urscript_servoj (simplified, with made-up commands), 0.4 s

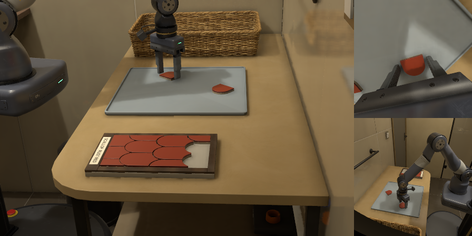R joints -38 53 83 1 44 155, 442 301 825, 0 1 -100, -89 46 1, 68. Torso joints 510. Base. Camera 971 -1103 1355, -31 85 -42, 95 32 -5
servoj([-0.6638, 0.9196, 1.4458, 0.0095, 0.7741, 2.7088])
rq_move(96)
set_torso([0.510])
set_base([0.000, 0.000, 0.0000])

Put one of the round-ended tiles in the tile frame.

servoj([-0.6620, 0.9162, 1.4526, 0.0101, 0.7632, 2.7065])
rq_move(150)
